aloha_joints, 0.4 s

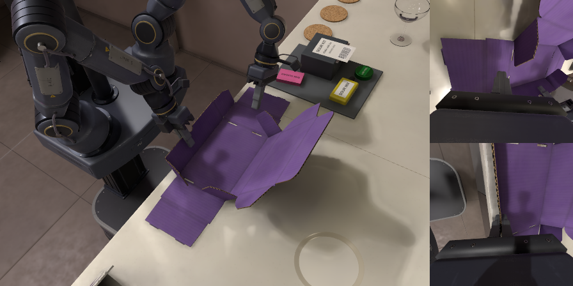R joints -42 31 3 133 -74 33 18, 336 -25 43, 41 1 -91, 91 2 41, 3. L joints 15 27 6 109 11 45 -17, 435 185 52, 4 -50 -87, 3 -87 50, 0. Torso joints 494. Base. Camera 862 -508 940, -40 46 -79, 82 56 -10
[0.269, 0.466, 0.096, 1.894, 0.190, 0.786, -0.289, 0.00, -0.736, 0.539, 0.047, 2.329, -1.283, 0.575, 0.310, 0.02, 0.494, 0.000, 0.000, 0.000]

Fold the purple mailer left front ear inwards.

[0.450, 0.343, 0.072, 2.057, 0.210, 0.798, -0.505, 0.00, -0.735, 0.540, 0.047, 2.328, -1.283, 0.575, 0.309, 0.00, 0.494, 0.000, 0.000, 0.000]
